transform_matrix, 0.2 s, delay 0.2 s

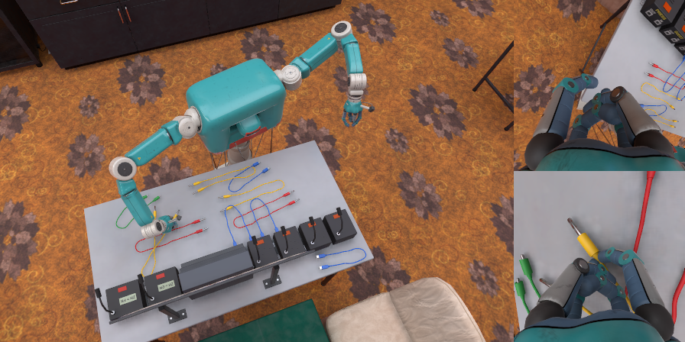R 258 -516 12, -31 40 -86, 51 -69 -50, 0, tips 0 17 96, 7 0 121, 0 -15 72, -8 0 121. L 361 415 293, 38 -17 -91, 82 -38 42, 0, tips 0 -16 96, 12 0 123, 0 15 72, -12 0 123. Base. Camera 960 -478 1659, -39 25 -88, 51 86 1
right matrix: 0.800 0.515 -0.307 0.258 0.599 -0.694 0.398 -0.516 -0.008 -0.503 -0.864 0.012; gripper: 0.000; thumb: 0.000 0.017 0.096; index: 0.007 0.000 0.121; middle: 0.000 -0.015 0.072; ring: -0.008 0.000 0.121
left matrix: 0.418 0.825 0.381 0.361 0.909 -0.381 -0.171 0.415 0.004 0.417 -0.909 0.293; gripper: 0.000; thumb: 0.000 -0.016 0.096; index: 0.012 0.000 0.123; middle: 0.000 0.015 0.072; ring: -0.012 0.000 0.123
base: 0.000 0.000 0.000

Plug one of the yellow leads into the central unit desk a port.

right matrix: 0.811 0.502 -0.301 0.269 0.585 -0.703 0.404 -0.520 -0.009 -0.503 -0.864 0.037; thumb: 0.000 0.023 0.085; index: -0.001 0.000 0.116; middle: 0.000 -0.017 0.078; ring: 0.001 0.000 0.116
left thumb: 0.000 -0.024 0.084; middle: 0.000 0.017 0.078
